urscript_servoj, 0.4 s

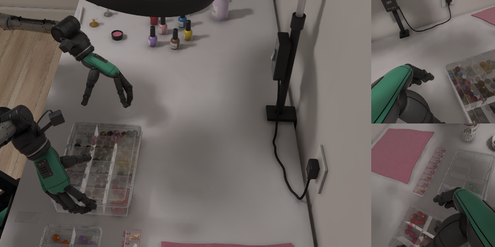R joints 84 60 -118 134 -159 80 13, 408 -182 108, 59 42 -69, 17 -90 -40, 96, tips 15 -12 123, 21 105 125, 4 106 125, -13 107 122, -28 104 102. L joints -9 29 -12 127 25 -59 37, 404 129 79, 2 -42 -91, -100 -3 -1, 96, tips 16 12 123, 22 -101 126, 4 -106 125, -13 -107 122, -28 -104 102. Torso joints 285. Camera 619 -983 1066, 0 73 -69, 100 3 4
servoj([1.4629, 1.0504, -2.0567, 2.3462, -2.7764, 1.3908, 0.2290]) # right
rq_move(0) # right
set_thumb([0.015, -0.012, 0.123]) # right
set_index([0.021, 0.105, 0.125]) # right
set_middle([0.004, 0.106, 0.125]) # right
set_ring([-0.013, 0.107, 0.122]) # right
set_little([-0.028, 0.104, 0.102]) # right
servoj([-0.1620, 0.5091, -0.2151, 2.2082, 0.4420, -1.0330, 0.6433]) # left
rq_move(0) # left
set_thumb([0.016, 0.012, 0.123]) # left
set_index([0.022, -0.101, 0.126]) # left
set_middle([0.004, -0.106, 0.125]) # left
set_ring([-0.013, -0.107, 0.122]) # left
set_little([-0.028, -0.104, 0.102]) # left
set_torso([0.285])

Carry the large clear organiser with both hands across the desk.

servoj([1.5834, 1.2211, -1.9778, 2.4757, -2.6297, 1.4098, 0.0748]) # right
set_index([0.021, 0.106, 0.124]) # right
set_little([-0.028, 0.104, 0.103]) # right
servoj([-0.1495, 0.6101, -0.0543, 2.3309, 0.6274, -1.1704, 0.6487]) # left
set_thumb([0.015, 0.012, 0.123]) # left
set_index([0.022, -0.105, 0.124]) # left
